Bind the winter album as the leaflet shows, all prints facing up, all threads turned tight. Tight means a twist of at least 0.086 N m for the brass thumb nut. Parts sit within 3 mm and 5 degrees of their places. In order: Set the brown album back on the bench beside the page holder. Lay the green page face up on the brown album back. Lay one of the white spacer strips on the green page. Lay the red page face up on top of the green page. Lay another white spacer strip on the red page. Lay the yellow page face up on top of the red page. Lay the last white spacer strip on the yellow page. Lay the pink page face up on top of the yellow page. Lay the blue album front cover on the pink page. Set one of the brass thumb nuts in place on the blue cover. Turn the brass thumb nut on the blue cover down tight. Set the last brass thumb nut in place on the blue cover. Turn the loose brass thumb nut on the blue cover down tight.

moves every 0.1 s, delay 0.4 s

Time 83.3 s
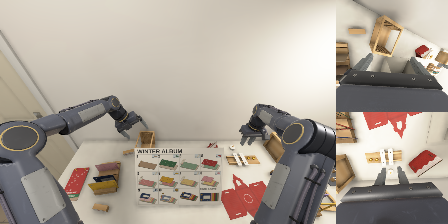C538 R611651372500600500400500497032e587563303 L459636380541590511587457523108e410562301

R502549501
R501548501
R500543500
R501533500
R501522500
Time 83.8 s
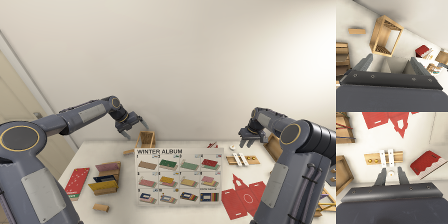C538 R611659372500600500400500497032e588566305 L459636380541590511587457523108e410562301

R500513499
R499505499
hold
R500499500
R500499500500501500500
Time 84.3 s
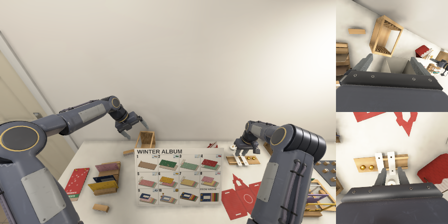C538 R612678372500600499400500497032e590576312 L459636380541590511587457523108e410562301

hold
hold
hold
hold
hold
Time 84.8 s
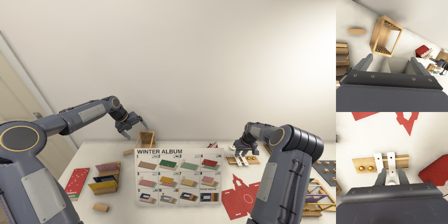C538 R612681373500600500400500497032e591577312 L459636380541590511587457523108e410562301

R500513498
R500525498
R500526498
R500516500501499500500
R499507499
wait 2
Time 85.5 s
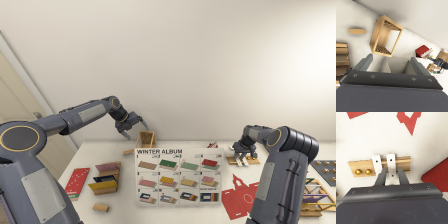C538 R612688372500600499400500498032e591580314 L459636380541590511587457523108e410562301

R500499499500500500481
hold
hold
hold
hold
hold
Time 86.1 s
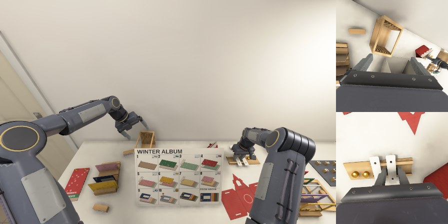C538 R612691373500600500400500497032e592582315 L459636380541590511587457523108e410562301

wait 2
R497475499
R493450499500498499500
R482437499500495499500
R469443499500491500500
R455454499500486501500
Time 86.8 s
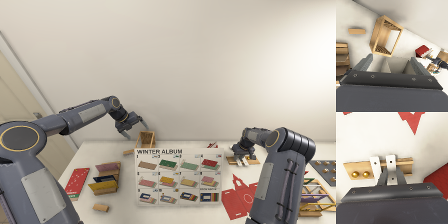C538 R612690372500600500400500497023e592582315 L459636380541591511587457523108e410562301

R444464499500482500500
R438476499499481500500
R434482499499480500500
R434485499500480500500
R432485499500479500500
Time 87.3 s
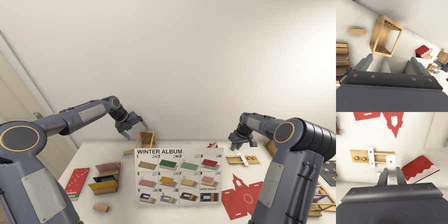C538 R596662373500600501402500480023e585565306 L459636380541590511587457523108e410562301

R434486498500480500500
R433486498500480501500
R434486499500480501500
R434485499500479500500
R434485499500479500500
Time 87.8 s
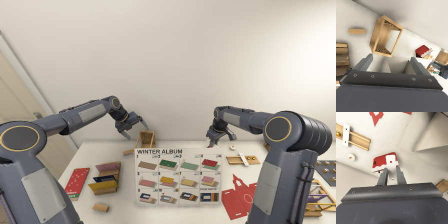C538 R565654373501600500414501449023e573557304 L459636380541590511587457523108e410562301

R434486498500480500500
R435486498500480500500
R437486499500481501500
R444487499500483501500
R455490499500486500500
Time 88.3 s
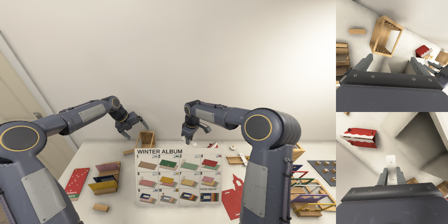C538 R526646373501600500442500418023e560556307 L459636380541590511587457523108e410562301

R468493499500490500500
R479495499501493501500
R490497499501496501500
hold
hold
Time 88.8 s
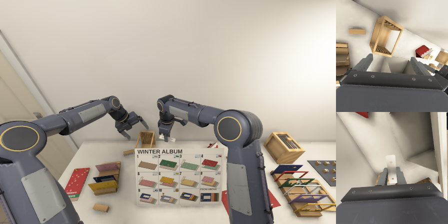C538 R497640372501600500470500405023e545560312 L459636380541590511587457523108e410562301

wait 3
R503499499
hold
hold
R501500499
hold
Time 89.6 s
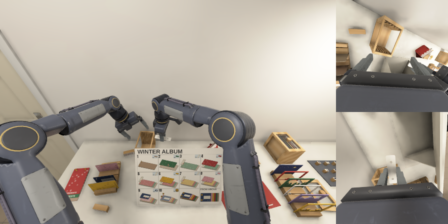C538 R493639373500600500474500403023e542562313 L459636380541590511587457523108e410562301

hold
B500505503
B500515508
B499526514
B498537520
B498545525
B498553529
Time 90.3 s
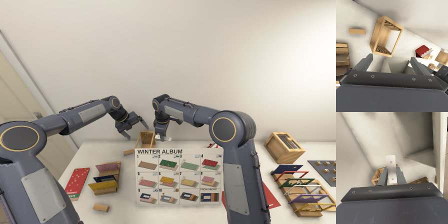C538 R493639373500600500474500403023e541561313 L459636380541591511588458523108e409562301

R500499499 B497560532
B497565535
B496567537
B496569538
B496568538
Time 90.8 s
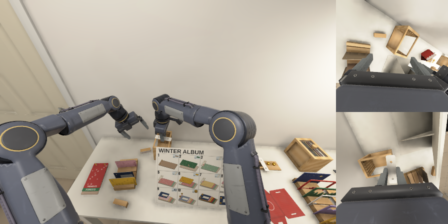C538 R493639373500600500474500403023e541561313 L459636380541591511588458523108e409562301

B497567537
B497563535
B497556530
B497548526
B498541523
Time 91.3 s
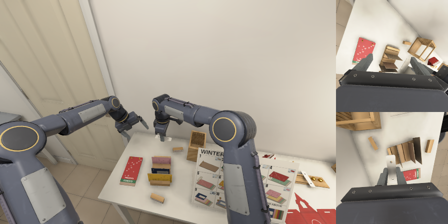C538 R494639372500600500474500403023e538561314 L459636380541590511587457523108e406562300

B499530517
B500520511
B500509505
hold
hold
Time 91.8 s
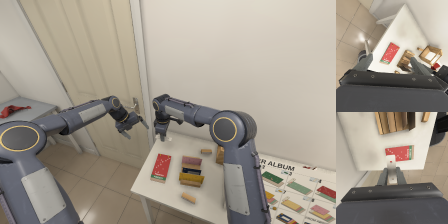C538 R494639373500600500474500403023e543561313 L460636380541590511587457523108e411562301

hold
hold
hold
hold
hold
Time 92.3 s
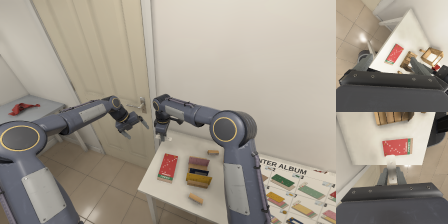C538 R494639373500600500474500403023e543561313 L460636380541590511587457523108e410562301

R501518500
R501539501
R501554501
R500557501
R501559501
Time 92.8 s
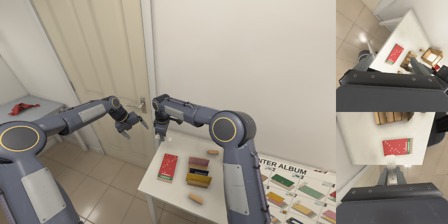C538 R493639373500600501474501403023e542561313 L459636380541590511587457523108e410562301

R501557501
R500549501
R501538500
R501527500
R501516500
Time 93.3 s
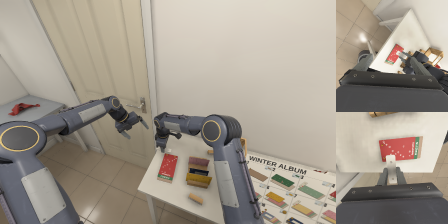C538 R494669374500600500474500403023e539571321 L459636380541590511587457523108e410562301

hold
R501501499
R500499499
hold
hold
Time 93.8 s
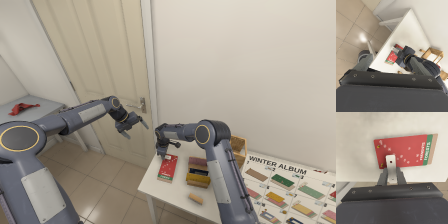C538 R494685374500600500474500403023e536581326 L459636380541590511587457523108e410562301

hold
hold
hold
hold
hold
hold
R500499499
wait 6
R512500504
R523500509
R528501511
R526501510500499500500
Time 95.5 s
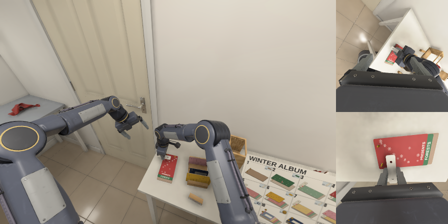C538 R493685374500600500474500403023e536581326 L459636380541590511587457523108e410562301

R517500506
hold
hold
hold
hold
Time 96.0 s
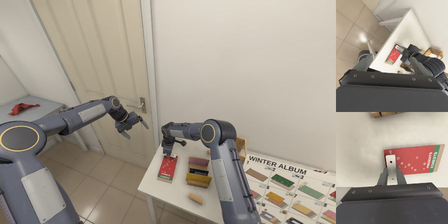C538 R503686379500600500474500403023e542582327 L459636380541590511587457523108e410562301

hold
R501501498
R501502498
R501503499
R501504499
R501505499
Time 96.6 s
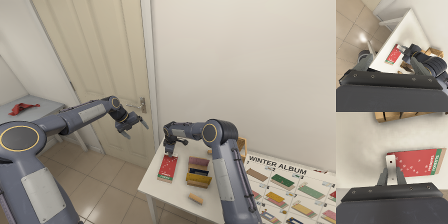C538 R505686379500600500475500403023e543582327 L459636380541590511587457523108e410562301

R501505499
R500505499
R500505499
R501504499
R501502499
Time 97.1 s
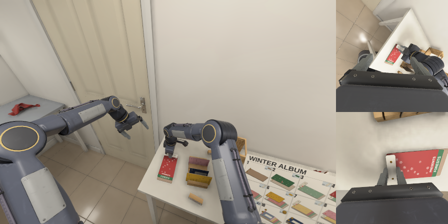C538 R505688379500600500475500403023e543583328 L459636380541590511587457523108e410562301

hold
hold
R500499499500500500510
R501499499500500501509
hold
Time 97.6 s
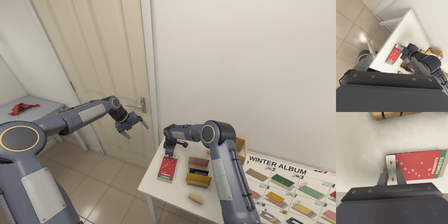C538 R505691379500600500475500403023e542584329 L459636380541590511587457523108e410562301

hold
hold
hold
hold
hold
R501476498
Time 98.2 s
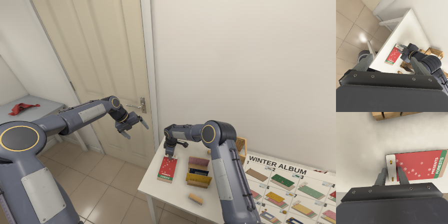C538 R505691379499600500475500403032e543584329 L459636380541590511587457523108e410562301

R503453496500500500494
R511441487
R520447476
R530458466500498500500
R538469458
R542476454499498499500
R542479453499498499500
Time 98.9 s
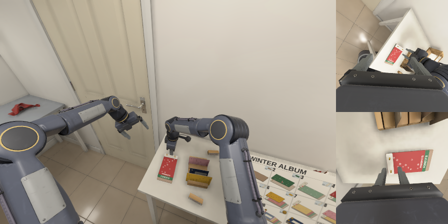C538 R508672375499600501475500403032e547574323 L459636380541590511587457523108e410562301

R542480452499498500500
R542483453499498500500
R537494457500498500500
R528508467
R517516481499499500500
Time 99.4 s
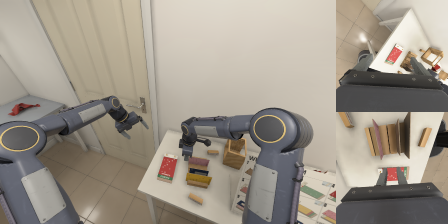C538 R527657354500600501478500402026e563554304 L459636380541590511587457523108e410562301

R507517492
R501511498
hold
hold
hold
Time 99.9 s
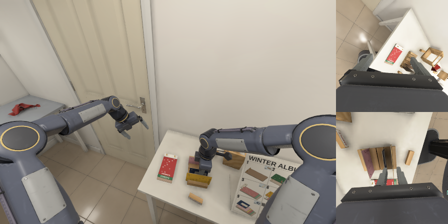C538 R541658338499600500481500402026e573546288 L459636380541590511587457523108e410562302

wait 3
R501512499
R501525499
R501529499500501499500
R500523499
R500516499
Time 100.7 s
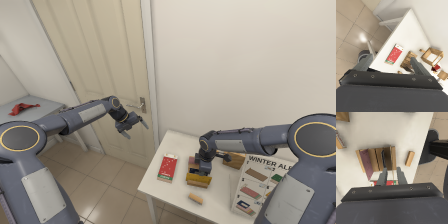C538 R541661337499600500481500402026e573547290 L459636380541590511587457523108e410562301

R500510499
R500505499
hold
hold
R500500499500500500474
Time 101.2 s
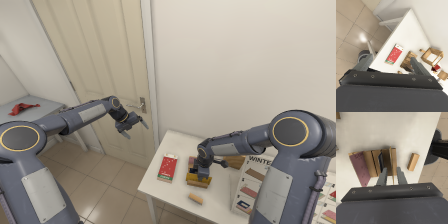C538 R542672337500600500480500402026e570552299 L459636380541590511587457523108e410562301

hold
hold
R501499499
hold
hold
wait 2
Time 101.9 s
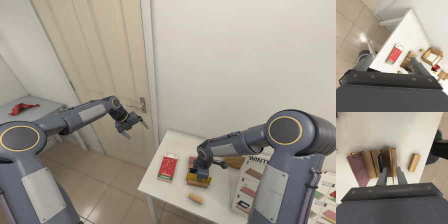C538 R541674337500600500480500402023e570552300 L459636380541590511587457523108e410562301

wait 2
R500477499
R500453499
R500439499
R497438500499501501500
R484445506494506506500
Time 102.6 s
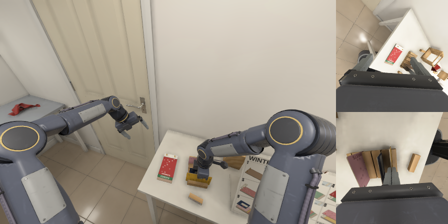C538 R542674337500600499480499402001e570552300 L459636380541590511587457523108e410562301

R469459512489512510500
R458480518485517514500
R451494521482519516500
R451502521482520517500
R450502521482521517500
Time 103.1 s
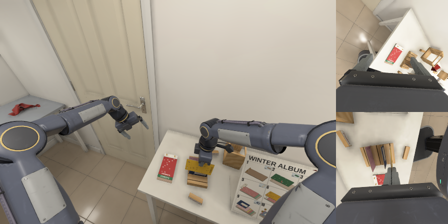C538 R537644339495600495475494403001e574544284 L459636380541590511587457523108e410562302

R449501522482521517500
R448500523482521518500
R450500523483521517500
R450500524483521517500
R451500525483520517500
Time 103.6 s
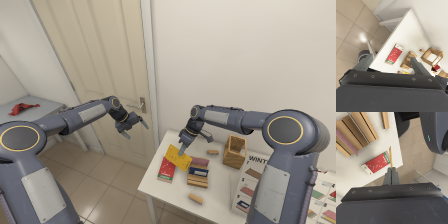C538 R515641349465590474453459422001e570554302 L459636380541590511587457523108e410562301

R452499525483520517500
R460499521486518514500
R467499517488515512500
R477499512491511509500
R485499508495507506500
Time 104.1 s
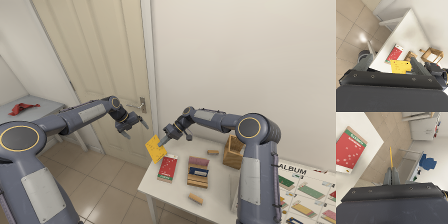C538 R486642363427561469450421465001e566570319 L459636380541590511587457523108e410562301

R493500504498504503500
hold
hold
hold
hold
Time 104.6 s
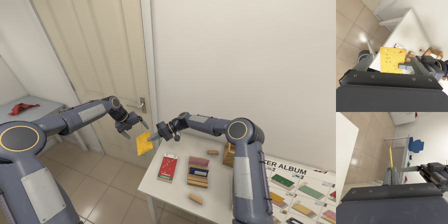C538 R472641371413542476459409489001e563581326 L459636380541590511587457523108e410562301

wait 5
L501499499
hold
hold
hold
L507511503500501500500
L512522507500502501500
L512523506
L508515503
L504507500501500500500
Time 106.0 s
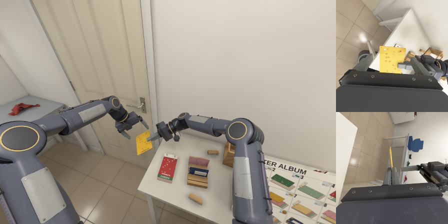C538 R472641371412542477459409489001e563582326 L459636380541590511587457523108e410562301

hold
hold
L501499499500500500462
hold
hold
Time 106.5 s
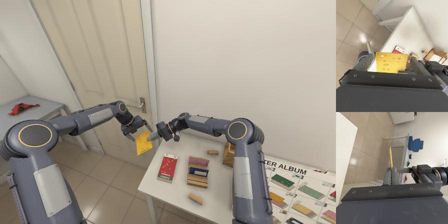C538 R472641371412542477459409489001e563582326 L464645382541591510588458521108e412567307

hold
hold
hold
hold
hold
R500499499500500500525
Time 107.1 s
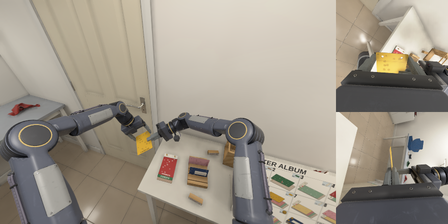C538 R472641371412542477459409489001e563582326 L464645382541591511588458521089e412567307

hold
hold
hold
hold
hold
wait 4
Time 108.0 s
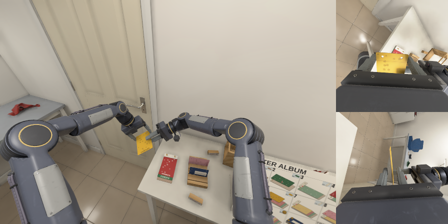C538 R472641371412542477459409489026e563582326 L464645382541591511588458521089e412567307

R520490503
R541482508500500499506 L502501498500501501500
R557483508501501495500 L515510495500505505500
R561491504501501491500 L530521493500510509500
R564499500502502488500 L540529491500513512500
R567504498502502485500 L545534490500516514500
R565506496502502484500 L546533489500516515500
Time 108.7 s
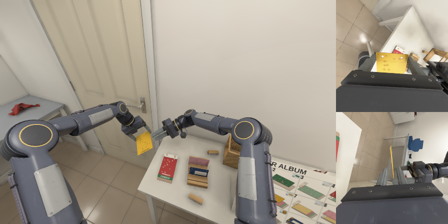C538 R483637374413543478458410489026e567580324 L465646382540591510589459520089e412567307

R565507496502503484500 L545533490500516514500
R565506496503503484500 L544535490501516514500
R566506496503502483500 L542536491501515513500
R565505496502502483500 L532536493500511510500
R565506497502503484500 L519535495500507506500
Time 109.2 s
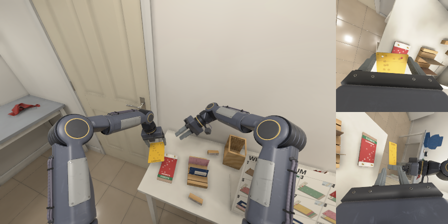C538 R513637374424562482439422489032e577569314 L484660378521598502598479498089e429571319

R566505497502503484500 L509530497500503503500
R565505496502503483500 L503519499501501501500
R565505496503503483500 L500509499
R566504496503503483500
R565504496502502484500
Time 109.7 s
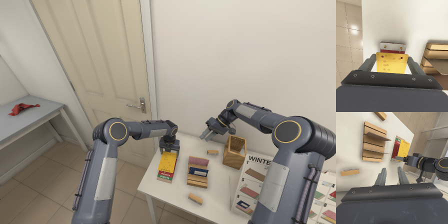C538 R548641372444582489418443490032e582563305 L502680374501600500597499475089e451582328

R567504497502503483500
R565504497502503484500
R561503496502502485500
R552502496502502487500
R540501497502502489500
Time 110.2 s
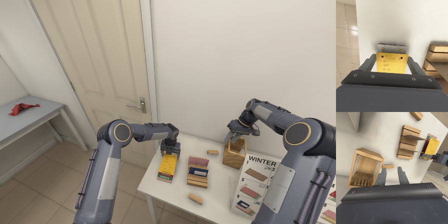C538 R587644370473596495404473493032e585560301 L503685374500600500597500474089e454584329

R529501498502501492500
R521500499501501494500
R512499499
R503499499
hold
